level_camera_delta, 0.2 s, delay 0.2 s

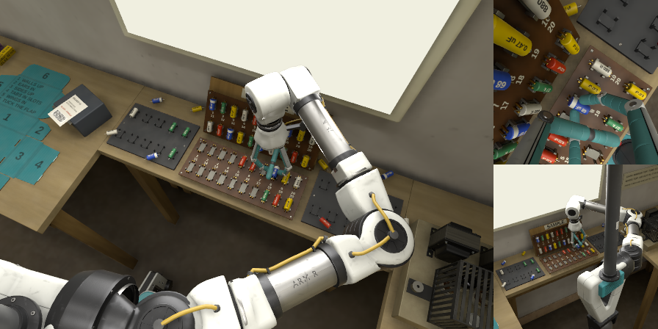R 65 837 425, 13 99 -9, -37 -4 -93, 40, tips 0 53 154, 11 6 198, -13 5 200. Base. Camera 873, -2 88 47, 100 2 0

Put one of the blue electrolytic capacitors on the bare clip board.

R500508499500500500485t500500500i492498497m508499498 B500500500
